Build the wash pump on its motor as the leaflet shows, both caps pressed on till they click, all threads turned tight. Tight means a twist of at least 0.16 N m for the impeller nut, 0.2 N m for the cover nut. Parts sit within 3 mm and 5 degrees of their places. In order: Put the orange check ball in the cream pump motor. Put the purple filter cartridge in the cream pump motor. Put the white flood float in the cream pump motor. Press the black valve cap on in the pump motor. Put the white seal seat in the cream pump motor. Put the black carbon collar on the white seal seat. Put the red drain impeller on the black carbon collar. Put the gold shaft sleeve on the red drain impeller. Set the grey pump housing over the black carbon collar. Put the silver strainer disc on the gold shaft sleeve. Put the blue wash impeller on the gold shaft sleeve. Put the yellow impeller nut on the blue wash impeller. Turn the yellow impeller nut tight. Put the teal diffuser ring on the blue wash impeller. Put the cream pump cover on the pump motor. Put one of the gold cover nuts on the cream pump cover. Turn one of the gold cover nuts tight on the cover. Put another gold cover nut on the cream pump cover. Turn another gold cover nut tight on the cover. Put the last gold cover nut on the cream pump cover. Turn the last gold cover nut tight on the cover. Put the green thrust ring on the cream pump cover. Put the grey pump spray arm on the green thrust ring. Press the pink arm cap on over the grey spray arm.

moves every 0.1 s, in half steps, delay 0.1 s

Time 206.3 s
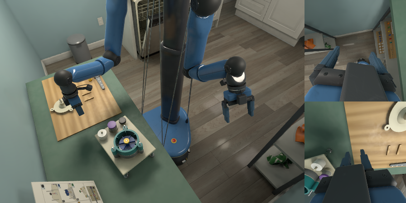C551 R391700404499600498446502584032e433666469 L585674368521588458403515481094e544674447

R404516572504504500500
R404516572502504501504
R408516570502504501500
R415514564501504503500
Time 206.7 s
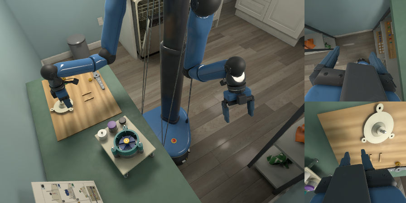C551 R370704420501600500449501586036e425666473 L585674368521588458403515481094e544674447

R428512555
R443510542500502500500
R463510527500502500500
R478512514
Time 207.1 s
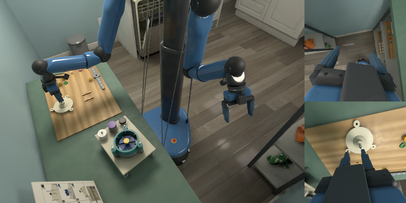C551 R355707432501600500451501587036e419664476 L585674368521588458403515481094e544674447

R490508507
hold
hold
hold
